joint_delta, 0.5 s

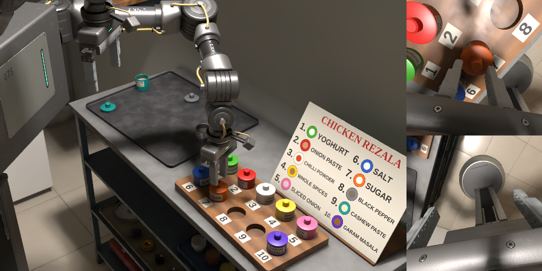R joints 145 1 -93 111 -61 49 -147, 316 25 497, 0 0 -100, 0 -100 0, 110. L joints 89 29 -114 95 -66 -3 137, 524 236 98, 0 0 -100, -32 -95 0, 34. Torso joints 829. Base. Camera 847 -1033 1110, -23 80 -56, 96 28 0

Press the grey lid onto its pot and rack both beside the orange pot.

R500501500501500500500500 L539663500617472489447500
